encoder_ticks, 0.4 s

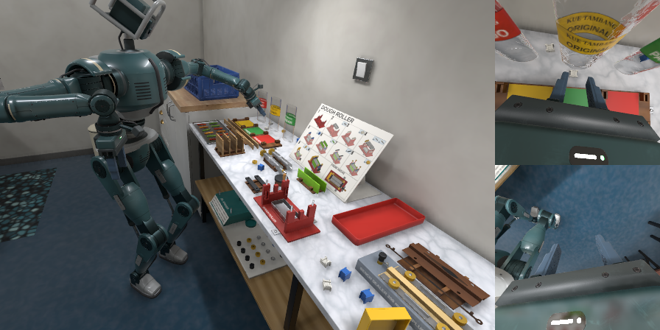R joints 94 96 -92 139 -88 91 12, 270 -346 179, 0 1 -100, 51 -86 -1, 66. L joints 106 107 -120 106 -131 52 -123, 367 633 112, 46 41 -79, 67 -74 0, 34. Torso joints 402. Base. Camera 908 -842 597, -34 81 -48, 91 41 4
3119,3142,1006,3632,1047,3087,2186,66,3255,3267,678,3249,559,2637,654,34,402,0,0,2048

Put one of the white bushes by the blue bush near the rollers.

3119,3143,1006,3632,1046,3087,2186,66,3218,3218,583,3193,487,2525,765,34,402,0,0,2048
